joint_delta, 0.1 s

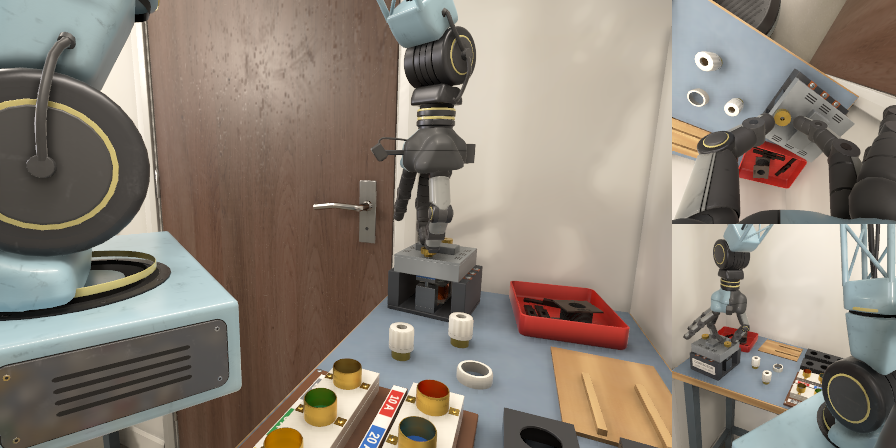R joints 4 13 8 126 0 40 -54, 551 38 142, 1 3 -100, 53 85 3, 25, tips 0 -25 176, 30 125 157, 0 23 178, -30 125 157. Torso joints 480. Camera 88 -397 264, 53 83 -17, 84 -54 0

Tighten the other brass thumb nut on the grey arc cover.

R534504537497489507300499t500500500i500500500m500500500r500500500
